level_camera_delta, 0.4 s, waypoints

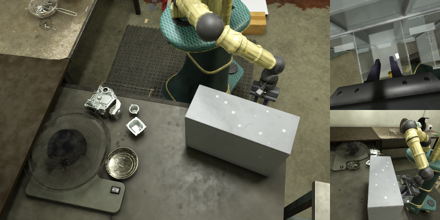R 324 1176 620, -17 91 -37, -92 -1 40, 26. Camera 1321, -6 88 47, 100 7 0

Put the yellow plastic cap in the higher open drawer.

R505438514498499500500
